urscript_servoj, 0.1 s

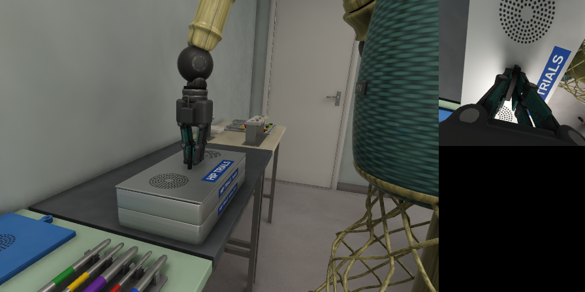R joints 141 -13 19 121 -6 -18 127, 578 -3 125, 0 0 -100, -99 14 0, 12. Torso joints 704. Base. Camera 403 613 320, 17 -95 -25, -98 -18 4
servoj([2.4617, -0.2328, 0.3322, 2.1134, -0.1043, -0.3146, 2.2168])
rq_move(229)
set_torso([0.704])
set_base([0.000, 0.000, 0.0000])

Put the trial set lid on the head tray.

servoj([2.4580, -0.2334, 0.3313, 2.1174, -0.1038, -0.3011, 2.2148])
rq_move(255)
set_base([0.000, 0.000, 0.0003])
